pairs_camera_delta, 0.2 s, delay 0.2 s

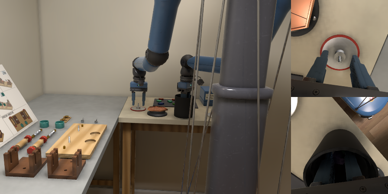R 208 39 1392, -3 97 22, -59 16 -79, 24. L -40 35 1501, -3 97 23, -100 -4 4, 46. Base. Camera 409, 3 -97 -22

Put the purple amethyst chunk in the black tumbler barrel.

R: position x=-1 y=+16 z=+4 rotation rx=+0.1 ry=+0.0 rz=+0.1 grip=-24 | L: position x=-1 y=+17 z=+4 rotation rx=+0.1 ry=+0.0 rz=+0.0 | base forward=+0 left=+0 turn_left=+0.0
